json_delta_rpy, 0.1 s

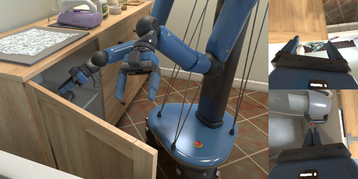R 710 -127 194, 85 0 -52, 0 100 -1, 7. L 553 319 380, 49 61 -62, -60 76 27, 94. Camera 764 772 702, -36 -78 -52, -91 42 0

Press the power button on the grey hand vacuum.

{"right": {"position": {"x": -21.4, "y": 1.5, "z": 2.7}, "rotation": {"roll": 0.4, "pitch": 0.7, "yaw": 2.2}, "grip": 0.50}}
